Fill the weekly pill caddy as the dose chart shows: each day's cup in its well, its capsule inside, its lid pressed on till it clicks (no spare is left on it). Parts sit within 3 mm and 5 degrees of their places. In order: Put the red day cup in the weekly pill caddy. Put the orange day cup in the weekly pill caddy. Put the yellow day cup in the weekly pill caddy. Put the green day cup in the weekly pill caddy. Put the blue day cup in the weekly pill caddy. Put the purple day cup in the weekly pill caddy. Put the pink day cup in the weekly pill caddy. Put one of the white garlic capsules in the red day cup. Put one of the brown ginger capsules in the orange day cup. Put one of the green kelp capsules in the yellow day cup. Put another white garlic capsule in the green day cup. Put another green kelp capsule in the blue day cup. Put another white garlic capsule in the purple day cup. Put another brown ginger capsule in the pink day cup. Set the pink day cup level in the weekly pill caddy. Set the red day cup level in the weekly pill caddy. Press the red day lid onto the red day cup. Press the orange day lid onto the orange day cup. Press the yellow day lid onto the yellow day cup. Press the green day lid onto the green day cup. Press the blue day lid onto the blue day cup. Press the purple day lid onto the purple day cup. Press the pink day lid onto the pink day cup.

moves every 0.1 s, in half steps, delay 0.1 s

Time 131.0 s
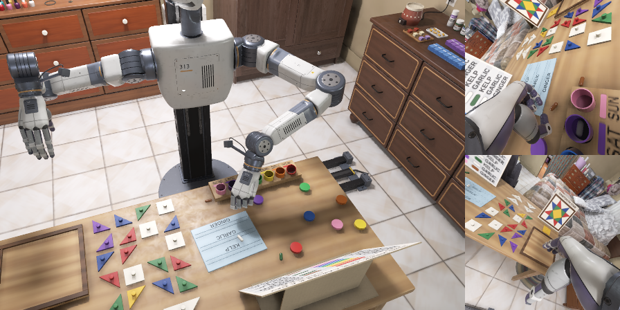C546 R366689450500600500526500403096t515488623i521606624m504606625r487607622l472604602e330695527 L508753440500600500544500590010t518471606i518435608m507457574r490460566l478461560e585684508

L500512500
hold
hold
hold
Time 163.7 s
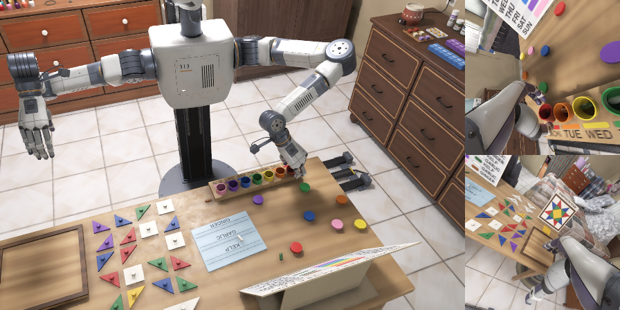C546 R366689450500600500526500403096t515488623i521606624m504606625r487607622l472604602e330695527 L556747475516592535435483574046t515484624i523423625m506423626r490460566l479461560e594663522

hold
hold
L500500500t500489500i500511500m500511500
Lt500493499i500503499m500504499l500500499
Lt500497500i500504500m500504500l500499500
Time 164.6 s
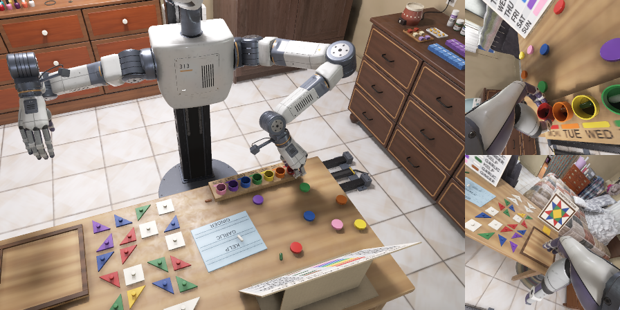C546 R366689450500600500526500403096t515488623i521606624m504606625r487607622l472604602e330695527 L557748475516592535435483574030t515476624i523431625m506431625r490460565l478461559e594663523

Lt502477493i499511497r500500497
Lm500510497r500500497l501499498
Lr500500497l500500498
Lr500500497l500500498
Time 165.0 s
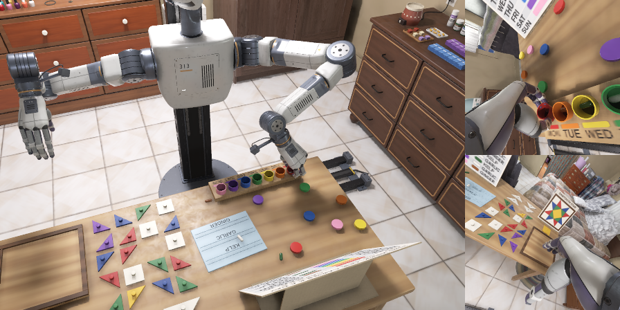C546 R366689450500600500526500403096t515488623i521606624m504606625r487607622l472604602e330695527 L556748475516592535435483574028t515475624i524432625m506432625r490460561l479460555e594663523

Li498511497r500499497l500500498
L500498500498502501500
L500492500493504504500m499511496r500499498l500499498
L501486502488506507500
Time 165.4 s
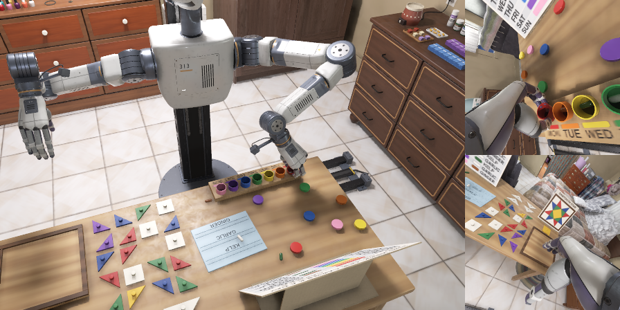C546 R366689450500600500526500403096t515488623i521606624m504606625r487607622l472604602e330695527 L557747475516593534436483575028t515475624i523432625m507432625r490459558l479460553e594663524

L502484504481506510500
L503486505477508512500r499499499l500499499
L502488508478508514500
L504490512478510514500
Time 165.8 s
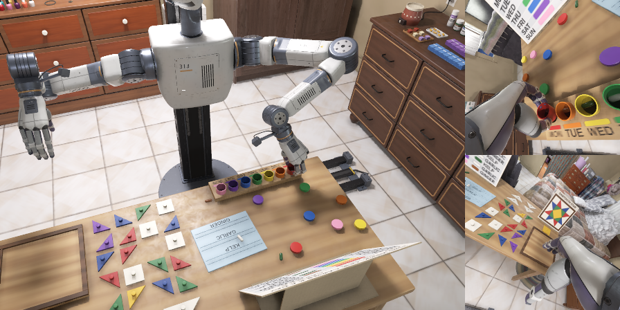C546 R366689450500600500526500403096t515488623i521606624m504606625r487607622l472604602e330695527 L557745475511597522440489579028t515475624i523432625m506432625r490458556l478458551e599664533

L505492513478510514500
L505494513477510512500e528538575
L507496512477508512500e525542577
L506498511481506510500
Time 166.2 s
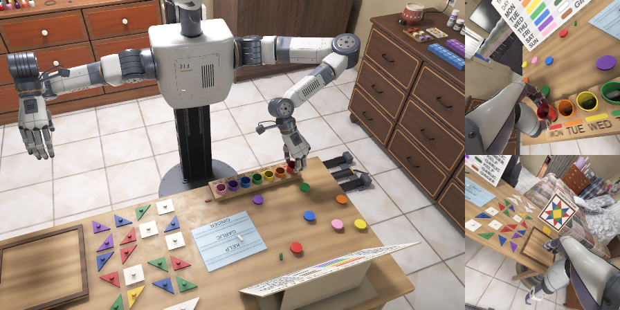C546 R366689450500600500526500403096t515488623i521606624m504606625r487607622l472604602e330695527 L557743477504600507446496584028t515475624i523432625m506432625r490458556l478458551e604670547

hold
hold
hold
hold
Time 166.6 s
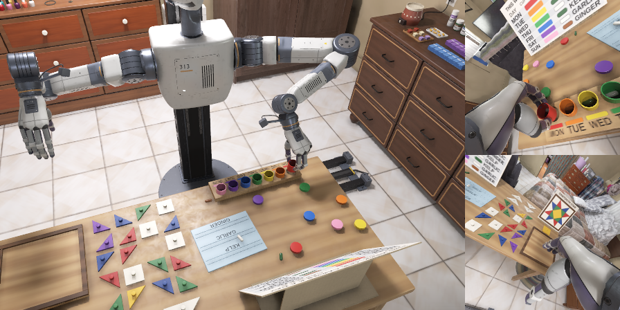C546 R366689450500600500526500403096t515488623i521606624m504606625r487607622l472604602e330695527 L557743478500600500448500585028t515475624i523432625m506432625r490458556l478458551e605672552

hold
hold
hold
hold
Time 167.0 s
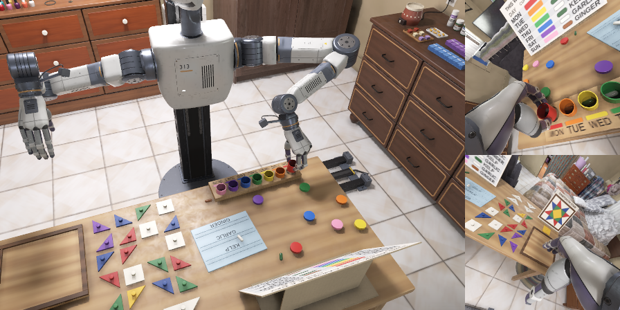C546 R366689450500600500526500403096t515488623i521606624m504606625r487607622l472604602e330695527 L557743478500600500447500585028t515475624i523432625m506432625r490458556l478458551e605672552

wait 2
L500502500
L499506498
L499510498
L499512498
L500512500
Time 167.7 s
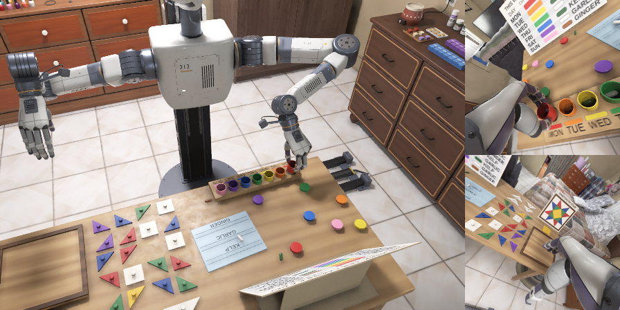C546 R366689450500600500526500403096t515488623i521606624m504606625r487607622l472604602e330695527 L557744478500600500448500585028t515475624i523432625m506432625r490458556l478458551e605672551

L502512499
L502512499
L500514500
L500512500
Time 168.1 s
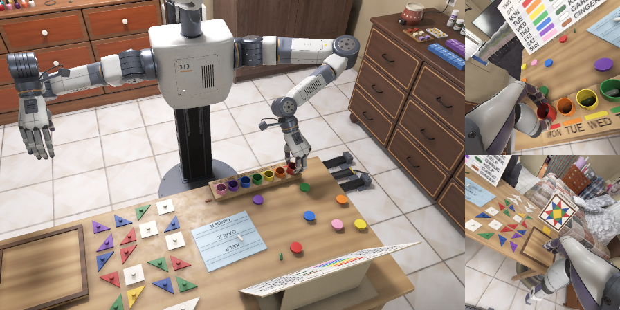C546 R366689450500600500526500403096t515488623i521606624m504606625r487607622l472604602e330695527 L557747478500600500448500585028t515475624i523432625m506432625r490458556l478458551e605673550

L500512500
L500510500
hold
hold
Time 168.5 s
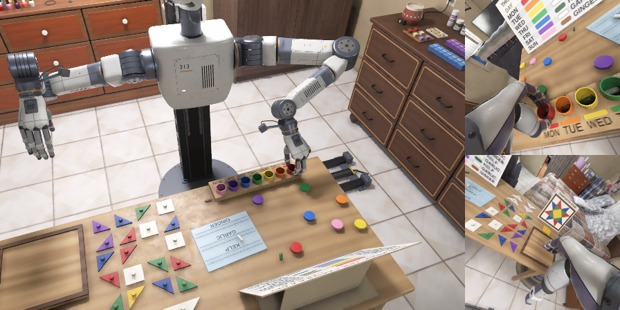C546 R366689450500600500526500403096t515488623i521606624m504606625r487607622l472604602e330695527 L557749478500600500448500585028t515475624i523432625m506432625r490458556l478458551e605674550

hold
Lt501483496i499509498m500507498r500499500
Lt500494499i500503500m500503500
Lt500501500i500499500m500499500r500501500
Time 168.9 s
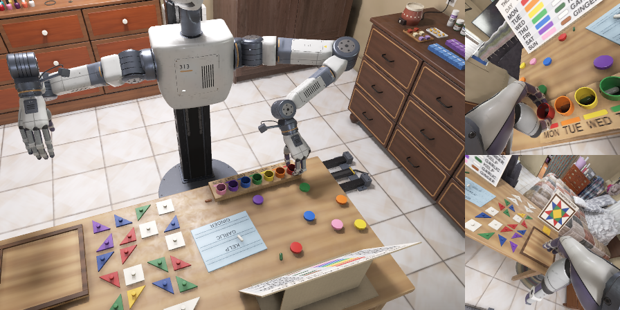C546 R366689450500600500526500403096t515488623i521606624m504606625r487607622l472604602e330695527 L557749478500600500448501585029t514476624i523432625m506432625r490458556l478458551e605674550

Lt500503500i500497500m500497500r500501500
Lt500504500i500495500m500495500
Lt501508500i500491500m500491500r500500503l501502502
Lt501506500i500494500m500493500r500501503l500501503
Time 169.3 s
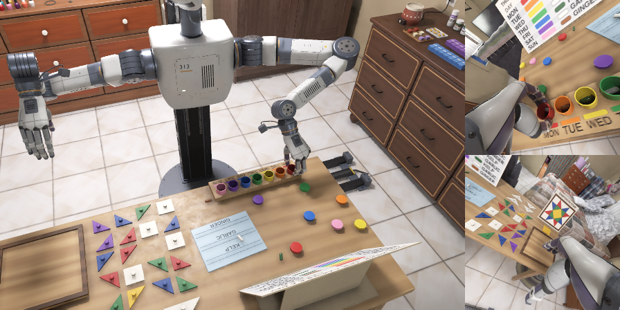C546 R366689450500600500526500403096t515488623i521606624m504606625r487607622l472604602e330695527 L557749478500600500448500585037t514480624i523427625m506428625r490459556l478458551e605674550

Lr500501507l500502506
hold
L500498500r500500504l500500503
L500494500r500500502l501500502
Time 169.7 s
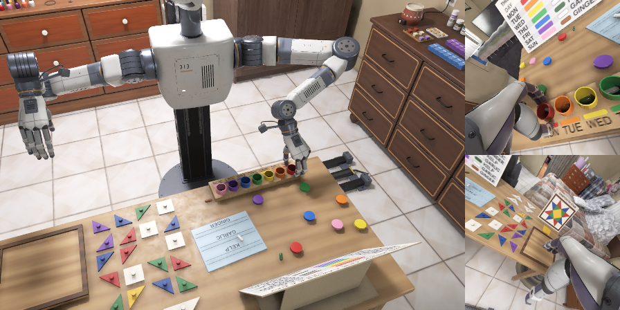C546 R366689450500600500526500403096t515488623i521606624m504606625r487607622l472604602e330695527 L557749478500600500448500585047t515484624i523423625m506422625r490460563l478461557e605674550

L500476500500502500500r500500502
L500454496
L498438474500504500500r500500501l500500501
L494436446500506500500
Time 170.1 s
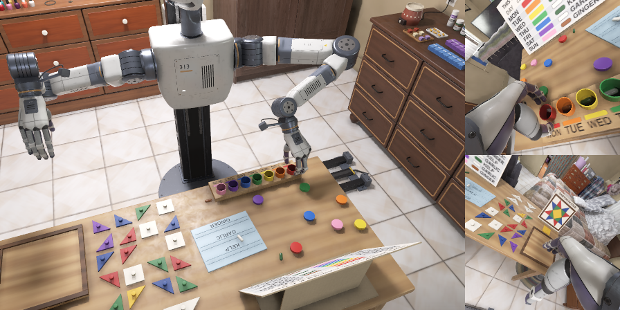C546 R366689450500600500526500403096t515488623i521606624m504606625r487607622l472604602e330695527 L557743477500600500448500586047t515485624i523423625m506422625r490460565l479461559e605671551

L492456412500508500500e481464438
L489480388500508500500e473468415
L488498378500508500500e465476403
L488500378500508500500
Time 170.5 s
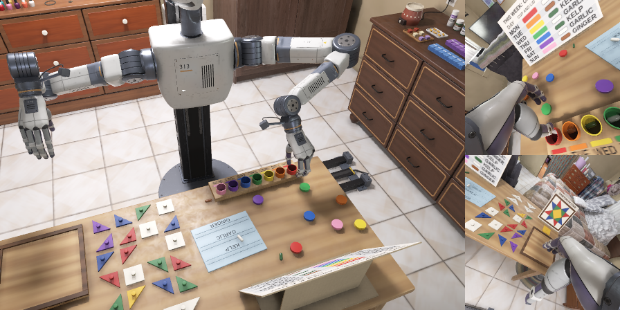C546 R366689450500600500526500403096t515488623i521606624m504606625r487607622l472604602e330695527 L556736460500600500453500588047t515485624i523423625m506422625r490460566l478461559e601666537

L489500379500510500500
L489498377498510501500
L489502377498508501500
L489500377497508499500
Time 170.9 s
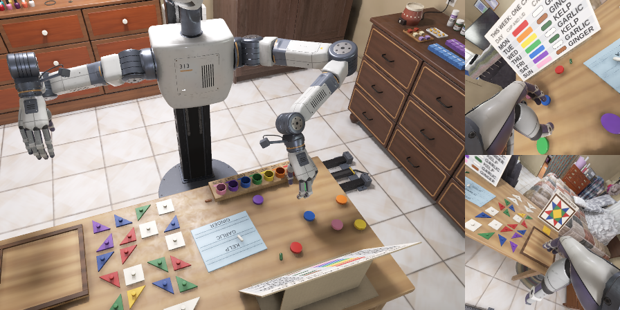C546 R366689450500600500526500403096t515488623i521606624m504606625r487607622l472604602e330695527 L554736437500600501458499591047t515485624i523423625m506422625r490460566l478461559e593665521

L488502378499508498500
L489500379499508498500e437510423
L489506384498508501500e434516426
L492514394498508501500e433520433
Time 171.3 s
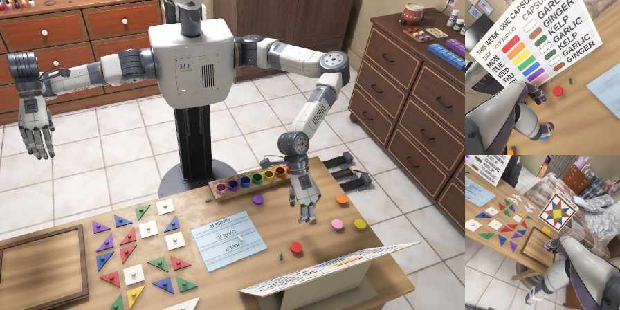C546 R366689450500600500526500403096t515488623i521606624m504606625r487607622l472604602e330695527 L553736414500600501463499593047t515485624i523423625m506422625r490460566l478461559e581667506

L495534421498506501500e445530447
L497550452497504499500e464536465
L500552479e484536483
L501542493499502498500e492524493
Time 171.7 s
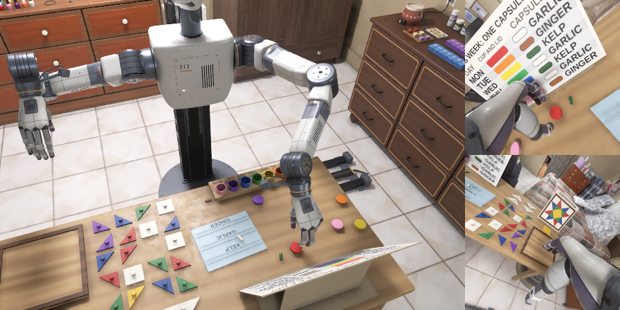C546 R366689450500600500526500403096t515488623i521606624m504606625r487607622l472604602e330695527 L551743400500600500466499594048t515485624i523423625m506422625r490460566l478461559e574673498

L502524499
hold
hold
hold
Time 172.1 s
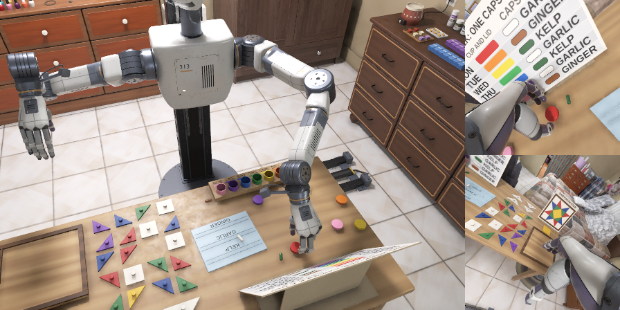C546 R366689450500600500526500403096t515488623i521606624m504606625r487607622l472604602e330695527 L552747400500600500467500594048t515485624i523423625m506422625r490460566l478461559e573674497

hold
L500520500
L500538500
L500548500
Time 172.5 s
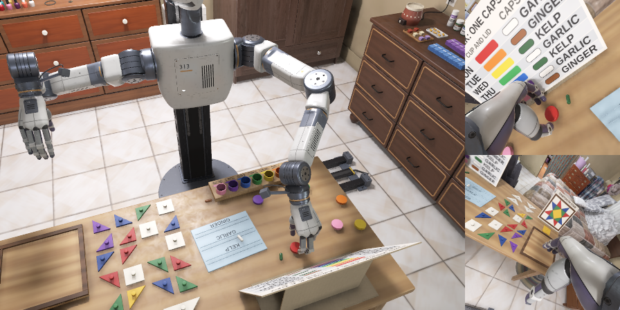C546 R366689450500600500526500403096t515488623i521606624m504606625r487607622l472604602e330695527 L552750400500600500467500594048t515485624i523423625m506422625r490460566l478461559e573676497

L500540500
L500524500
hold
hold
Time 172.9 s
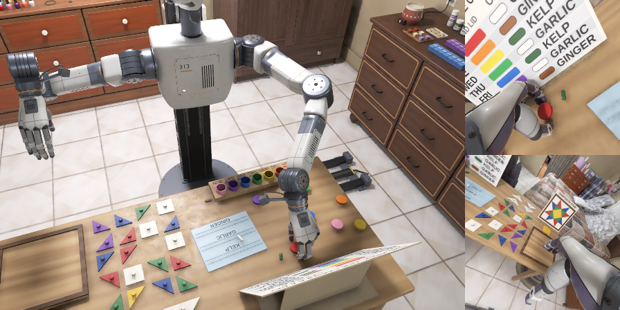C546 R366689450500600500526500403096t515488623i521606624m504606625r487607622l472604602e330695527 L552755400500600500467500594047t515485624i523423625m506422625r490460566l478461559e572679496

hold
Lt500488500i500511500m501511500
Lt500496500i500501500m500501500
Lt501489499i500505500m500505499r500500498l501500498
Lt501481495i499509498m500509497r500500497
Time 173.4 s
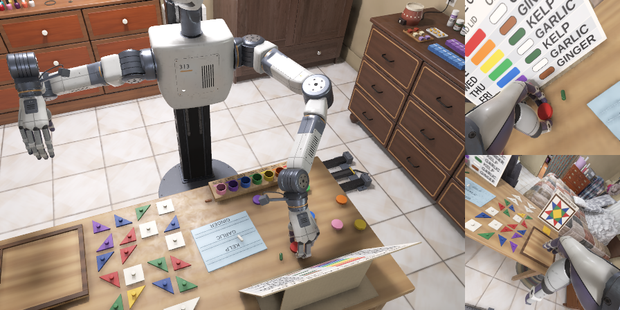C546 R366689450500600500526500403096t515488623i521606624m504606625r487607622l472604602e330695527 L552755400500600500467500594036t515477624i523427625m506426625r490460565l479461559e572679496

Lt502476494i499513498m500512497r500500497l501500497
Lt501480494i499512497r500500497
L500488500t502479494i499512497m499511497r500500497l501500498
L500466500r500500497l500500498
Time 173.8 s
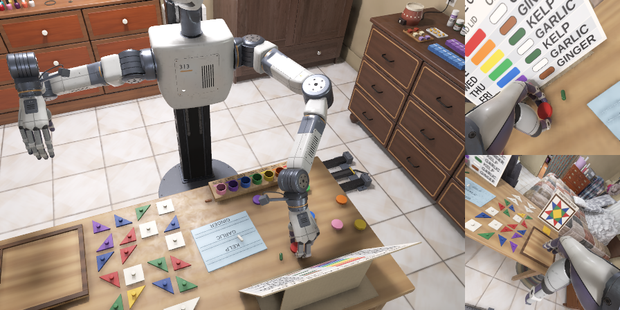C546 R366689450500600500526500403096t515488623i521606624m504606625r487607622l472604602e330695527 L552755400500600500467500594029t515474624i524430625m506430625r490460562l479461556e572679496

L501440511r500500497l500500498
L504422529t502478493m500510497l500500498
L507426560r500499497l500499498
L510450592
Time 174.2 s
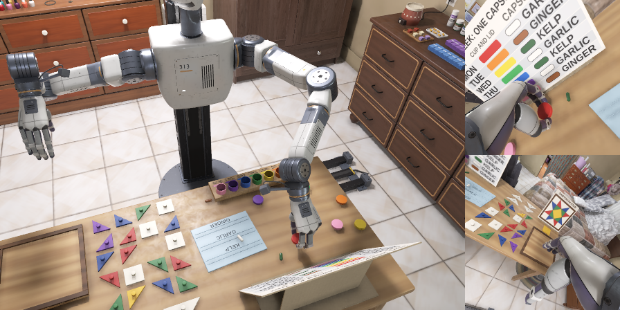C546 R366689450500600500526500403096t515488623i521606624m504606625r487607622l472604602e330695527 L552742405500600500467500594029t515474624i524430625m506430625r490460558l479460553e578671501

L512480618
L513496629r500499499l500499499
L513500629501500502500
L512502627
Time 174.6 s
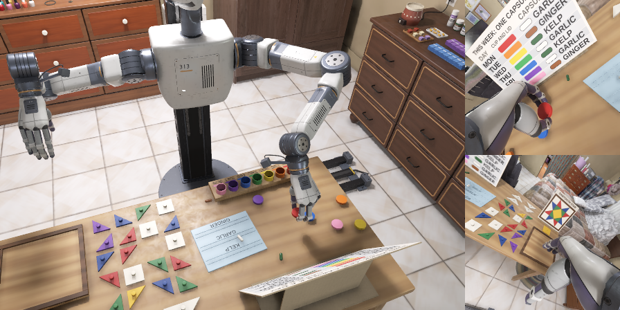C546 R366689450500600500526500403096t515488623i521606624m504606625r487607622l472604602e330695527 L554739428500600499467501594029t515474624i524430625m506430625r490459557l478459552e591667517

L512502629r499499499l500499499e556496595
L512504629e551500597
L512502627e546504600
L512502622
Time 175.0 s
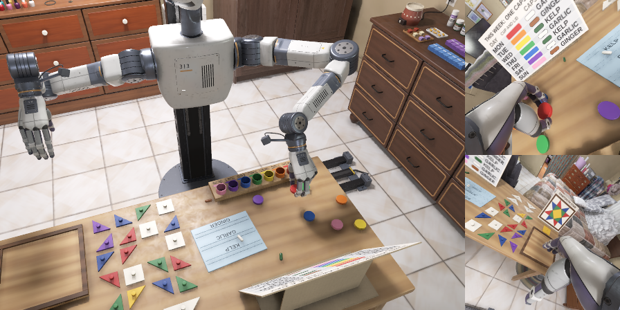C546 R366689450500600500526500403096t515488623i521606624m504606625r487607622l472604602e330695527 L556739452500600499467501594029t515474624i524430625m506430625r490458556l478458551e601667536

L511502612
L509504599
L509504581
L506506567
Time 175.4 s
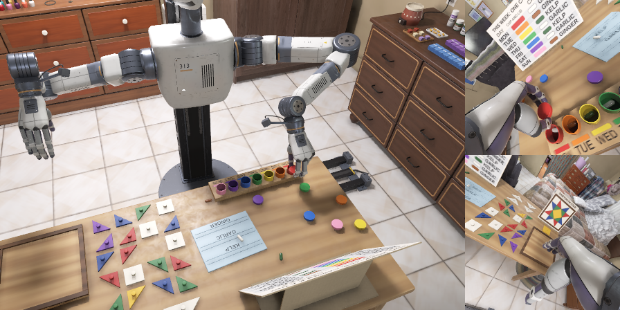C546 R366689450500600500526500403096t515488623i521606624m504606625r487607622l472604602e330695527 L557739471500600499467500594029t515474624i524430625m506430625r490458556l478458551e606671554

L505510549
L502514530
L502514512
L500508504
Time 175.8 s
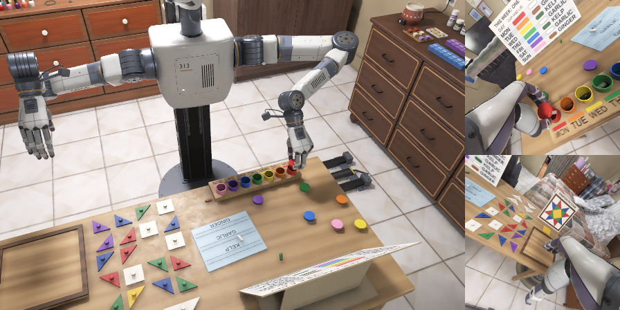C546 R366689450500600500526500403096t515488623i521606624m504606625r487607622l472604602e330695527 L558741478500600500467500594029t515474624i524430625m506430625r490458556l478458551e606673560

hold
hold
L500500500
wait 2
L498506501
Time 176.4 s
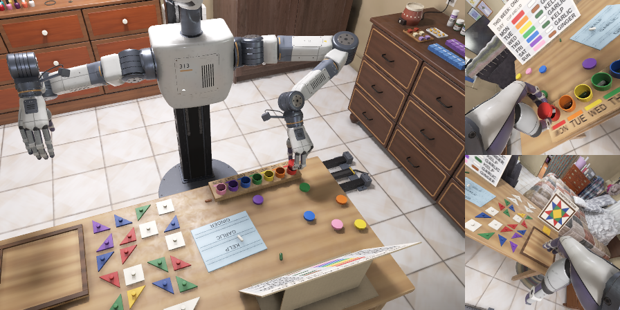C546 R366689450500600500526500403096t515488623i521606624m504606625r487607622l472604602e330695527 L558742478500600500467500594029t515474624i524430625m506430625r490458556l478458551e606674560

L498512501
L498516501
L500516500
L500514500
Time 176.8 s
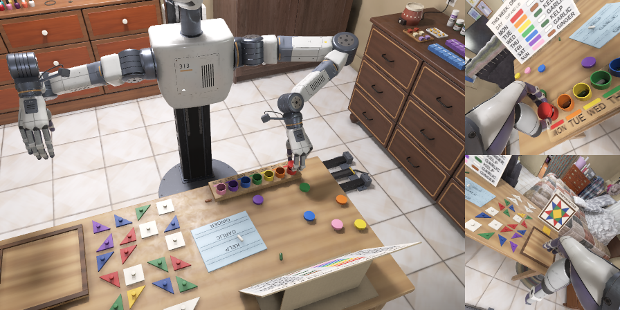C546 R366689450500600500526500403096t515488623i521606624m504606625r487607622l472604602e330695527 L557744478500600500467500594029t515474624i524430625m506430625r490458556l478458551e606674560

L500514500
L499512498
L499512498
L500514500
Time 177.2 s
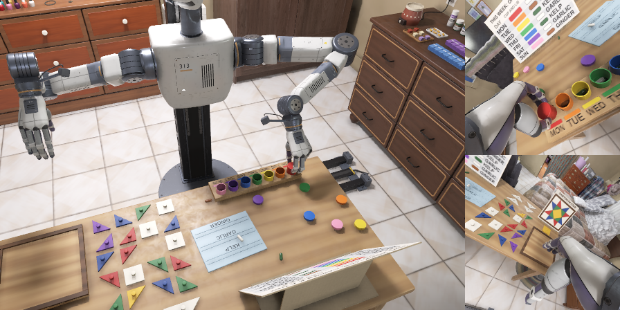C546 R366689450500600500526500403096t515488623i521606624m504606625r487607622l472604602e330695527 L557746478500600500467500594029t515474624i524430625m506430625r490458556l478458551e606675559

L501518502
hold
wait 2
L501508502t501489498i499506499m500505499
L501502502t500499500i500501500m500501500
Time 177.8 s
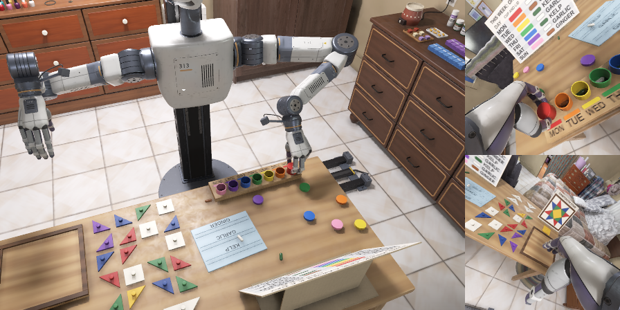C546 R366689450500600500526500403096t515488623i521606624m504606625r487607622l472604602e330695527 L557746478500600499467501594029t515474624i524430625m506430624r490458556l478458551e606675559

L501500502t500502500i500498500m500498500
L502496499t500504500i500496500m500496500
L505478497t500508500i500493500m500493500r500501502l500501501
L514460488t500508500i500493500m500494500r500502506l501502505e498486510
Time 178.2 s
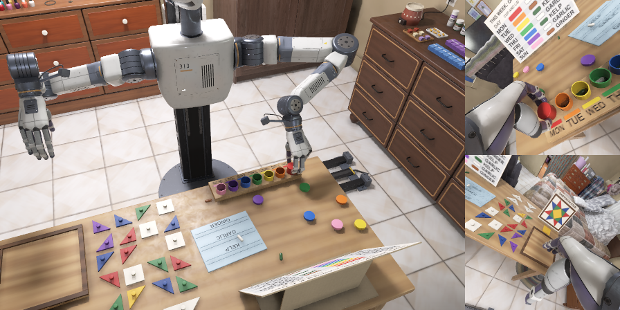C546 R366689450500600500526500403096t515488623i521606624m504606625r487607622l472604602e330695527 L557746478500600500467500594036t515478624i524426625m506427625r490458556l478458551e606675559

L538456469t500505500i500497500m500497500r500500505l500501503e500482513
L565468448r500500503l501501505e500488509
L587482429r500500502l501501504e499490498
L598494424r500500502e498492488
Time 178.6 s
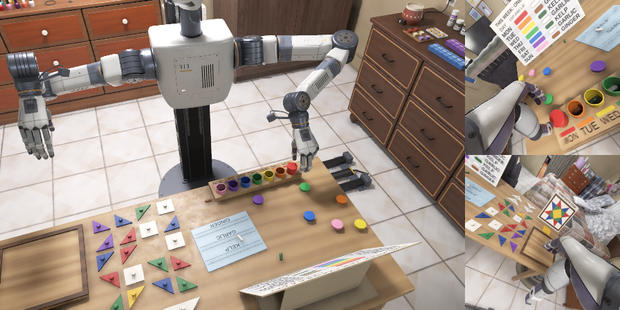C546 R366689450500600500526500403096t515488623i521606624m504606625r487607622l472604602e330695527 L566739472500600500467500594047t515484624i524422625m506422625r490459561l478460556e606672561

L599498421r500500502l500501502e497490477
L595500423r500500502
L593502424r500500502l500500501
L589508428r500500502
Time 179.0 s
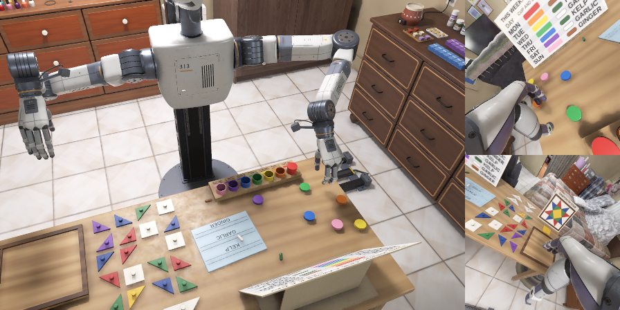C546 R366689450500600500526500403096t515488623i521606624m504606625r487607622l472604602e330695527 L584738457500600501467499594047t515484624i524422625m506422625r490459564l478461559e606670555

L571522442
L550536458
L527542479
L511538492
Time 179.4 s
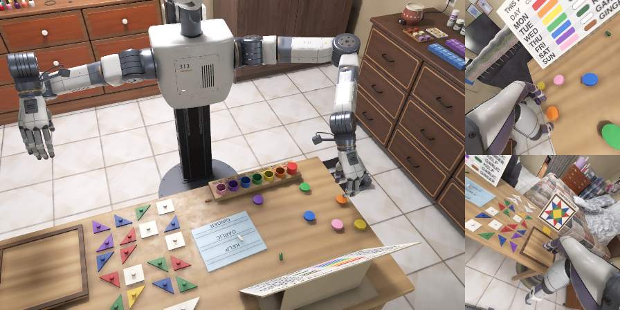C546 R366689450500600500526500403096t515488623i521606624m504606625r487607622l472604602e330695527 L597743447499600501467499594047t515484624i524422625m506422625r490459566l478461559e605671548

L502522499
hold
hold
hold
